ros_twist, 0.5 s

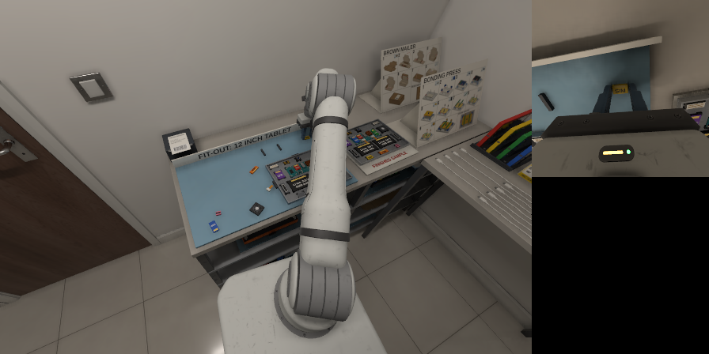R 686 -289 25, 0 0 -100, 5 -100 0, 32. Base. Head -17 52. Camera -4 128 697, 59 -18 -78, -29 -96 0

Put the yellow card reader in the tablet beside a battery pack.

twist: {linear: {x: -0.002, y: 0.001, z: 0.037}, angular: {x: 0.00, y: 0.00, z: 0.00}}
gripper: {position: 0.021}
cmd_vel: {linear: {x: 0.000, y: 0.000}, angular: {z: 0.000}}
head: {pan: 0.00, tilt: 0.00}
